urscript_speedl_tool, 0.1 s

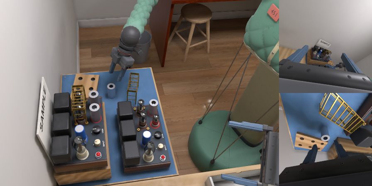R -74 919 840, -32 91 -27, 63 -1 -78, 55. L 232 542 272, -96 12 26, 20 -40 89, 110. Base. Camera 1061, 3 78 62, 100 -4 0

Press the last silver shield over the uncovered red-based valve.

speedl(in_tool([0.007, -0.004, 0.083, 0.00, 0.00, 0.00]), a=5) # right
rq_move(128) # right
speedl(in_tool([0.000, 0.000, 0.000, 0.00, 0.00, 0.00]), a=5) # left
rq_move(0) # left
set_base([0.000, 0.000, 0.00])
